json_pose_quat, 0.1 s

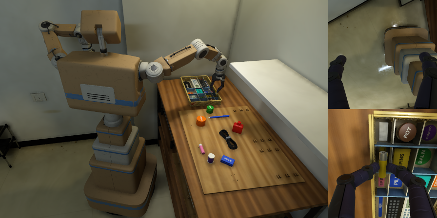R 381 -651 68, 0 0 -100, -31 95 0, 9, tips 0 -12 146, 0 13 146. L 306 270 165, 0 0 -100, 0 -100 0, 126, tips 0 75 146, 0 -74 147. Base. Camera -973 -532 882, 78 15 -60, 20 -98 1
{"right": {"position": [0.381, -0.651, 0.068], "rotation": [0.002, 0.158, -0.987, 0.001], "gripper": 0.009, "thumb": [0.000, -0.012, 0.146], "index": [0.000, 0.013, 0.146]}, "left": {"position": [0.306, 0.270, 0.165], "rotation": [0.000, 1.000, 0.001, -0.001], "gripper": 0.126, "thumb": [0.000, 0.075, 0.146], "index": [0.000, -0.074, 0.147]}, "base": [0.000, 0.000, 0.000]}

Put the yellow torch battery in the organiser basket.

{"right": {"position": [0.382, -0.652, 0.067], "rotation": [0.000, 0.159, -0.987, 0.002], "gripper": 0.000, "thumb": [0.000, -0.004, 0.142], "index": [0.000, 0.000, 0.141]}, "left": {"position": [0.307, 0.270, 0.165]}}
